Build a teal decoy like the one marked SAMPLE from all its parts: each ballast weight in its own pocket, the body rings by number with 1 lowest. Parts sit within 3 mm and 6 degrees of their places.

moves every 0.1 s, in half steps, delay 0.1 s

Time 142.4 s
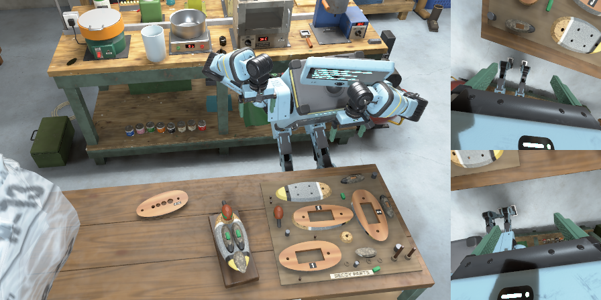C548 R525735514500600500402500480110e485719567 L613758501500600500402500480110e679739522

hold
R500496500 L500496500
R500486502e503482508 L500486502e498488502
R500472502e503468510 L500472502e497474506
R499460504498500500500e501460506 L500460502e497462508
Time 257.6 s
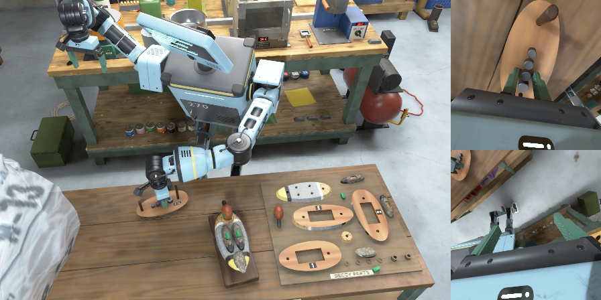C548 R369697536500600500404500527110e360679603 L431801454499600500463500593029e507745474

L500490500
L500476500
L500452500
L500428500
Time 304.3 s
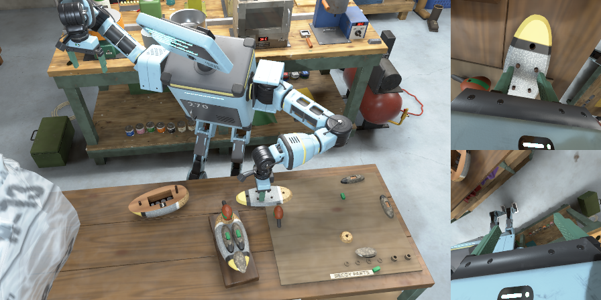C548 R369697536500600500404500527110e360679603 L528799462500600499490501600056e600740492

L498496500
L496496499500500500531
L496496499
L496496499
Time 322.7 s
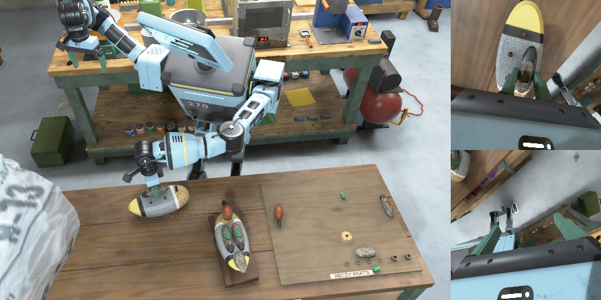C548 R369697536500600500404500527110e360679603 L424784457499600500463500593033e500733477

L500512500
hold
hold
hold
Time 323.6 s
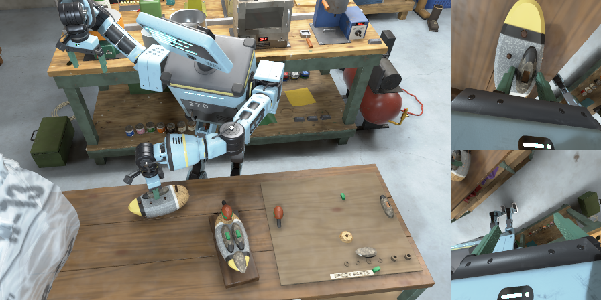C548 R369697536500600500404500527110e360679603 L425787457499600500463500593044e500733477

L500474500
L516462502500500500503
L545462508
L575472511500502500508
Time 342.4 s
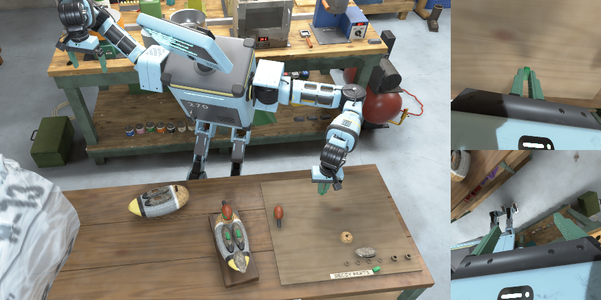C548 R369697536500600500404500527110e360680603 L585792459500600499400500508011e621734529

L391484497500522500500
L391486497502522502500
L393486497502520502500e468504427
L391486497500520500500
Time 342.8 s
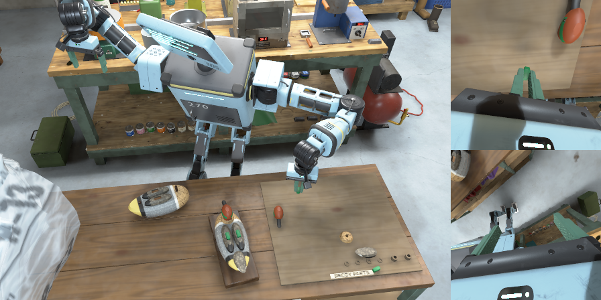C548 R369697536500600500404500527110e360680603 L562789459500600499403500524011e616737515

L393484497500520500500
L393488499500522500500
L395486497500522500500
L394486495500520502500
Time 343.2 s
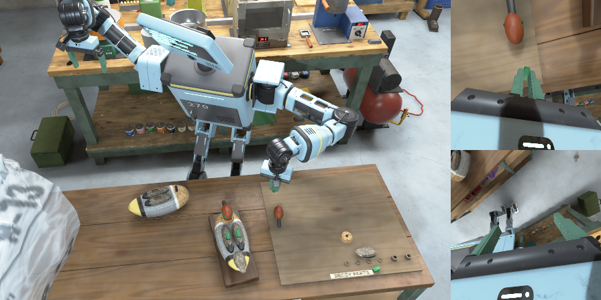C548 R369697536500600500404500527110e360680603 L535785458500600499409501541011e601738493

L393486497500520502500
L393486497500520500500e418494434
L393486497500520500500e412490439
L393486497500520502500e408492447
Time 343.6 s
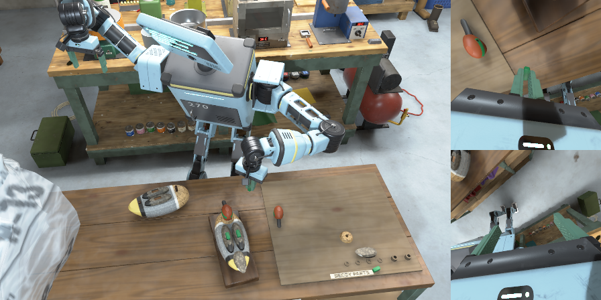C548 R369697536500600500404500527110e360680603 L514782458500600499415500553011e588738481

L393486497500522502500
L393486497500522500500
L393486499500520500500
L391486499500520502500
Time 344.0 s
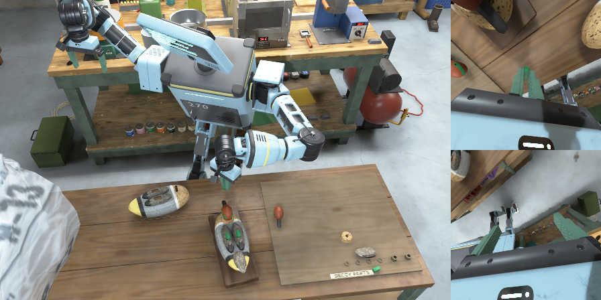C548 R369697536500600500404500527110e360680603 L491779458500600500425500566011e566737471

L393484497498522502500e397484484
L393484497498520502500e398482490
L393486497500520502500e393484497
L393488497500522500500
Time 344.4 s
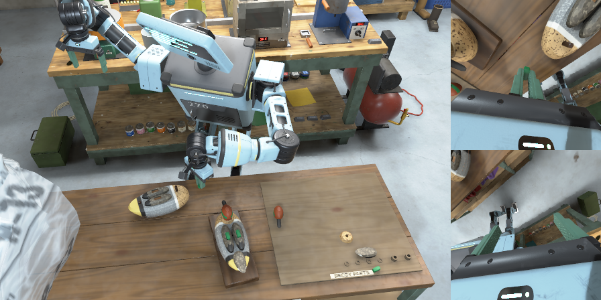C548 R369697536500600500404500528110e360679603 L467776457499600499436500577011e543734467

L391484497498522500500
L395490499500520500500
L395492497500522502500
L402504496498522502500
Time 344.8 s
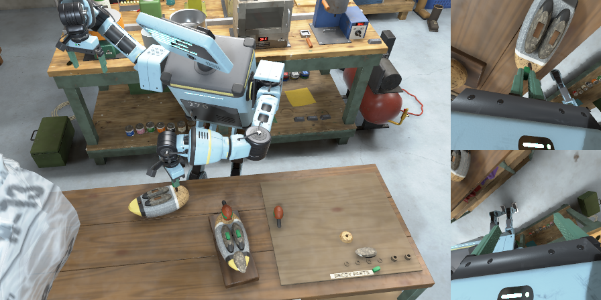C548 R369697536500600500404500527110e360679603 L440773457500600501451500587011e513731471

L413520498498520502500
L446530498498514502500
L478530497
L497520495500502500500
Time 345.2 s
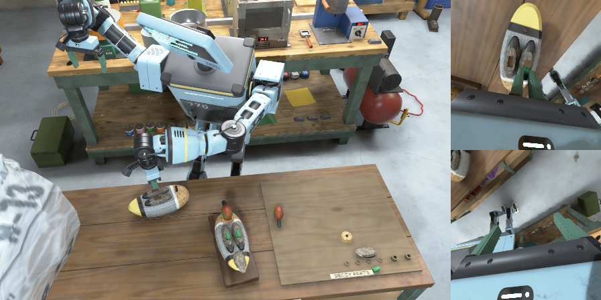C548 R368697536500600500404500527110e360679603 L425776457500600500462500593011e500732477

L500510498
hold
hold
hold
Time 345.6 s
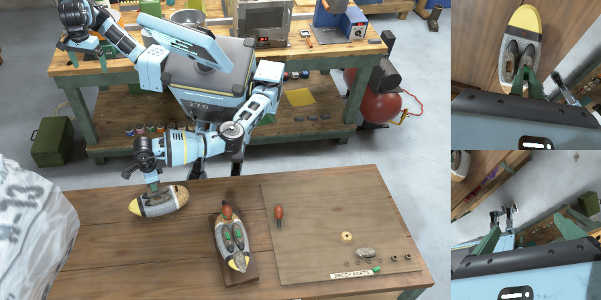C548 R369697536500600500404500527110e360679603 L424779457500600500463500593011e499733477

hold
hold
L502506500e500496498
L502512500
L502512500500500498500
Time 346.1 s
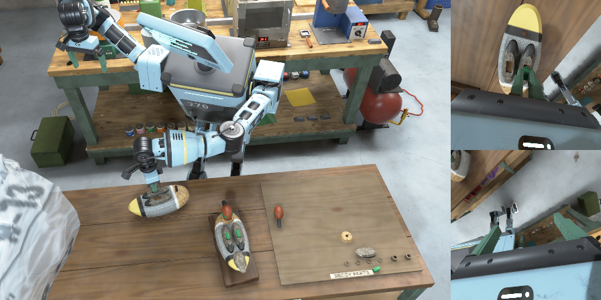C548 R369697536500600500404500527110e360679603 L425780457500600500463500593011e499733477

L500512500
L500512500500500500500
L500512500
hold
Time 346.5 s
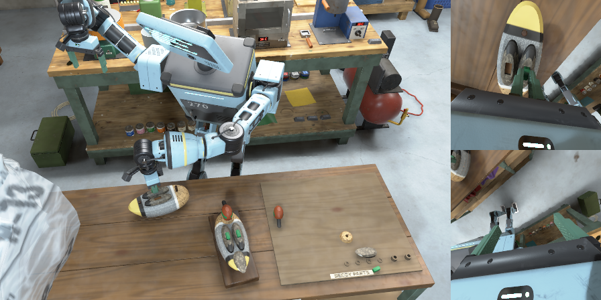C548 R369697536500600500404500527110e360679603 L425783457500600500463500593011e499735477

hold
hold
L500500500500500500514
L500500500500500500510
hold
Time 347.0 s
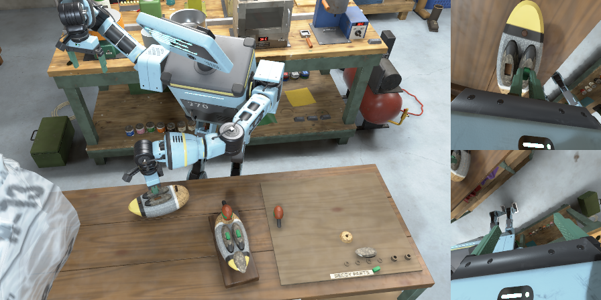C548 R369697536500600500404500527110e360679603 L425783457500600500463500593025e499735477

hold
L500492500
L500476500
L498464500
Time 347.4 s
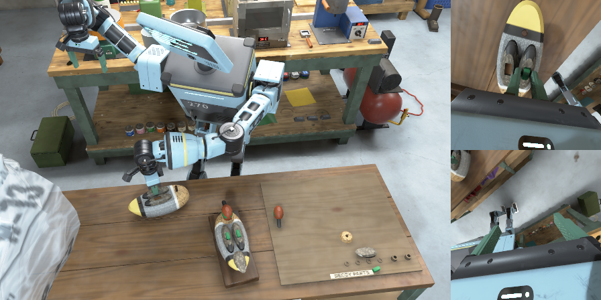C548 R369697536500600500404500527110e360679603 L425782457500600500463500593021e499734477

L500460500
L500470500
L500486500
hold
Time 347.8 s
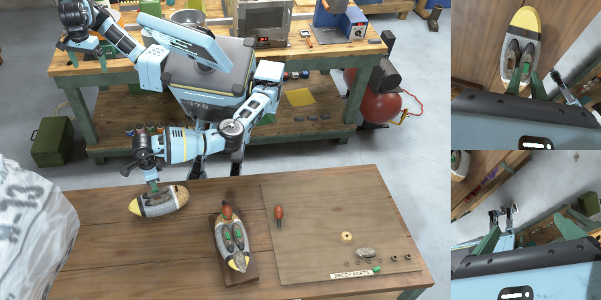C548 R369697536500600500404500527110e360679603 L425775457500600500463500593021e499731478

hold
hold
B500502497
B500507487
B501515473
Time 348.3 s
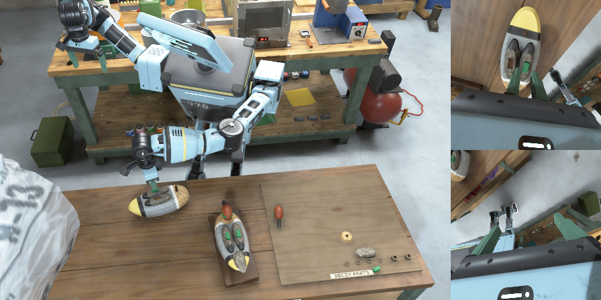C548 R369697536501600500404500528110e360679603 L424774457500600500463500593021e498730478

B502522459
B503528450
B503531445
B503531444
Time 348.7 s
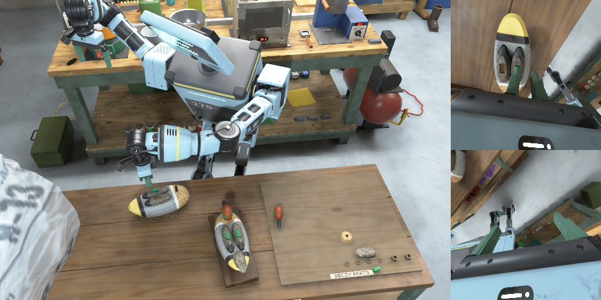C548 R372697546501600500408501538110e371679614 L419774461500600500474500597021e495730474

B503529447
B502525453
B502520463
B501513475
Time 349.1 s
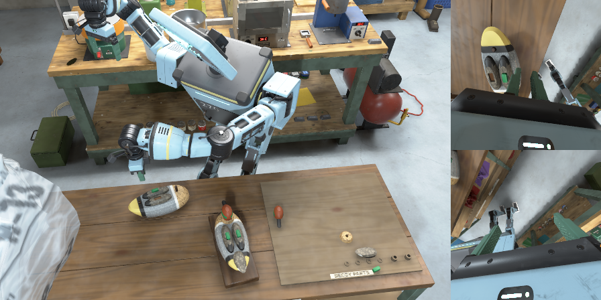C548 R380697560500600500415500553110e390679627 L412774468500600500490500600021e489730468

B500506489
hold
hold
hold
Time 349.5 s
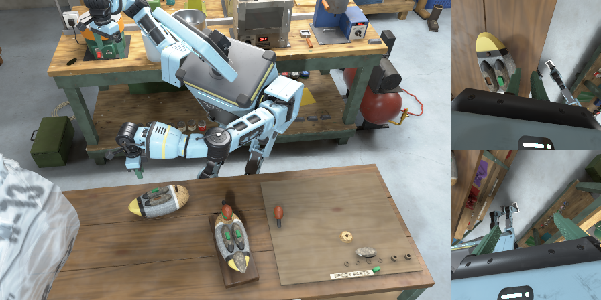C548 R382697563500600500418500557110e395679629 L410774470500600500495500600021e487730467

hold
hold
hold
hold
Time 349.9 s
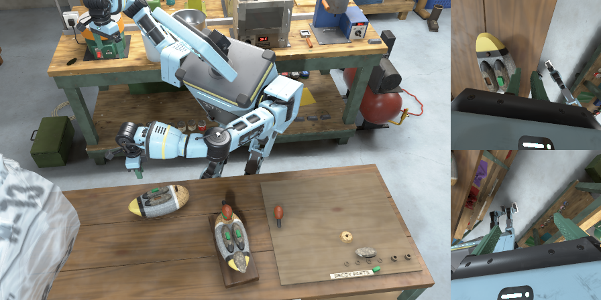C548 R382697563500600500418500557110e395679629 L410774470500600500495500600021e487730467

L510488497
L525478495
L554480489500496500500
L583492483500494500500
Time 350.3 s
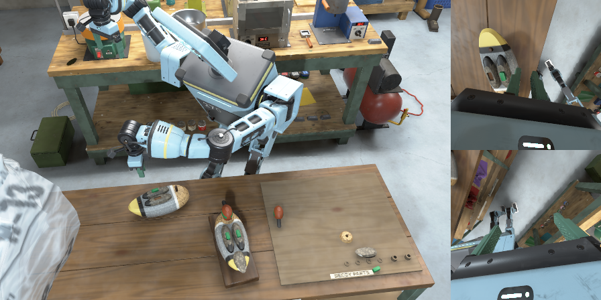C548 R382697563500600500418500557110e395679629 L414771470500600500494500600021e489730464

L602502478
L608508479500496500500e600512433
L608510479500494498500e601510443
L610510479502494498500e599512453
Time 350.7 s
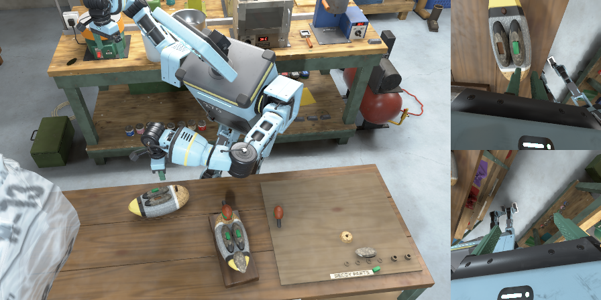C548 R382697563500600500418501557110e395679629 L436772465499600499491501600021e508732450

L610510479502496498500e605514460
L608510479500496498500
L610512479500494498500
L610510479
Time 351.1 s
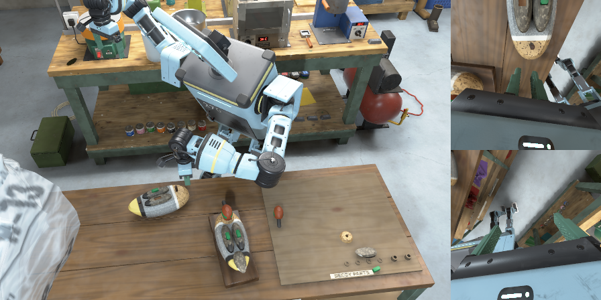C548 R382697563500600500418501557110e395679629 L463774460499600499486501599021e536735440

L610512479502496498500
L610512479502494498503
L609510475e616500510
L609510473500496500500
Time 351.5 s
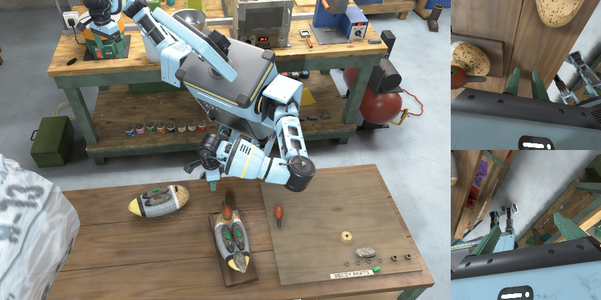C548 R382697563500600500418501557110e395679630 L487777455500600500483500599024e562737440

L607510473500494500500
L607512471
L603510468500496498500
L604510464500494498500
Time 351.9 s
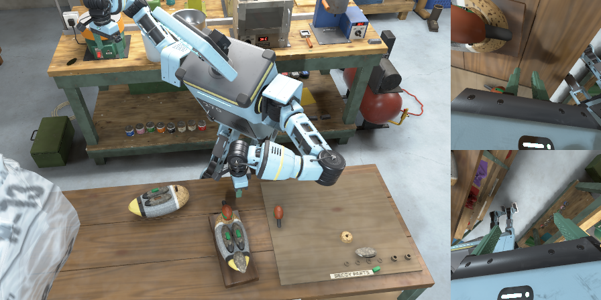C548 R382697563500600500418501557110e395679630 L508779449499600499480500598024e581738445

L602510462
L605510460500496500500
L603508456500494500500
L599510453500494498500
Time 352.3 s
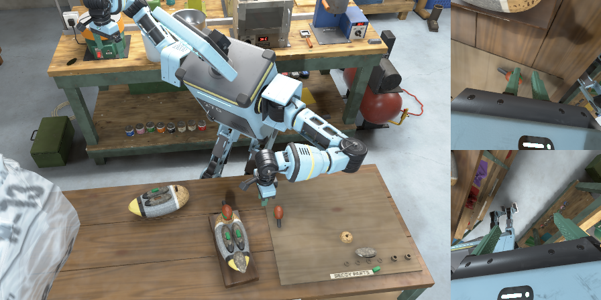C548 R382697563500600500418501557110e395679630 L533781439499600500476500597024e607736462

L598510451500496498500
L598510451500496500500
L598510447498494500500
L595510445e528496534
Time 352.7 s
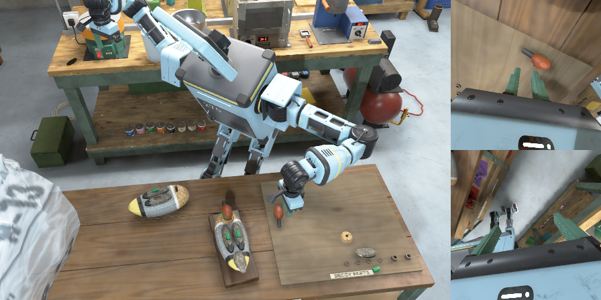C548 R382697563500600500418501557110e395679630 L555783428499600499472500596024e617733474

L595510443500496500500e518502527
L593510442500494500500
L593510440
L589510440498496500500
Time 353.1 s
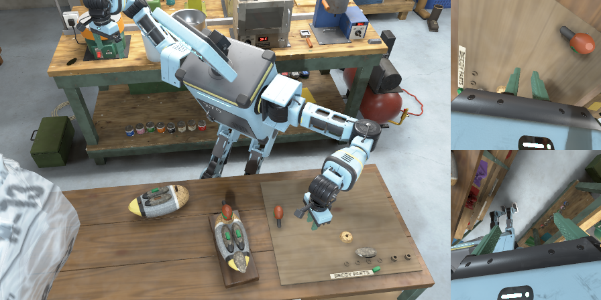C548 R382697563500600500418500557110e395679629 L573786416499600500469500595024e620733478

L591508440498494500500
L591510440500494498500
L589510440500496498500
L589510440498496500500
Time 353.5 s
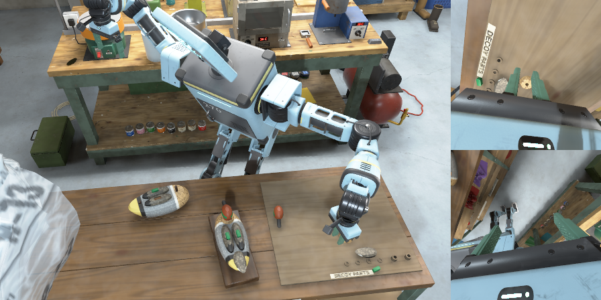C548 R382697563500600500418500557110e395679629 L596788401499600500466500594024e619734476

L591510438498494500500
L589512438
L574514448498496498500
L563518456498496498500
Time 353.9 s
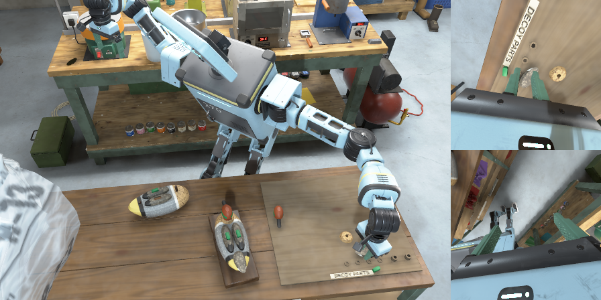C548 R382697563500600500418500557110e395679629 L615791389499600499462500593024e612737467

L549520465500496500500
L530524476e459506464
L514522486
L505512491498500498500
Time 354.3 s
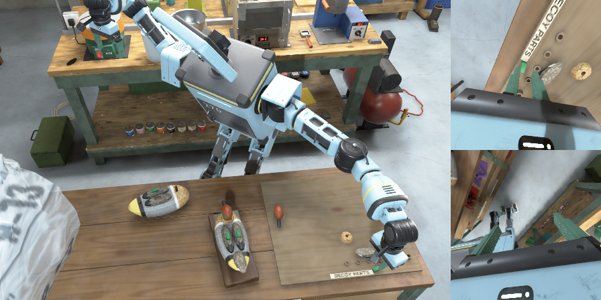C548 R382697563500600500418500557110e395679629 L623795384498600499461500592024e604739459

L501506496
hold
hold
hold
L500510498
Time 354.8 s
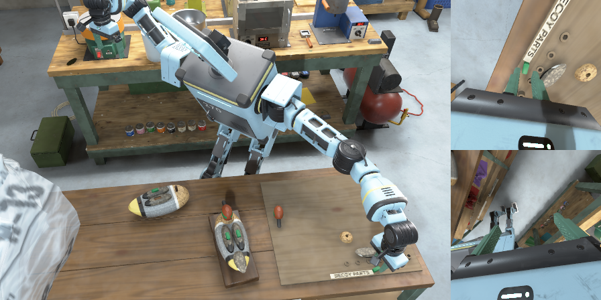C548 R382697563500600500418500557110e395679629 L623796383499600499461501592024e603739458

L499522496498498500500
L498526498
L500522500
L500512500
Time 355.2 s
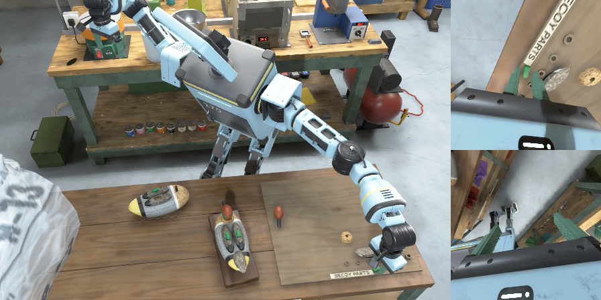C548 R382697563500600500418500557110e395679629 L623800382499600498460502592024e602740458

L500506500
L500502500
hold
L500500500500500500483
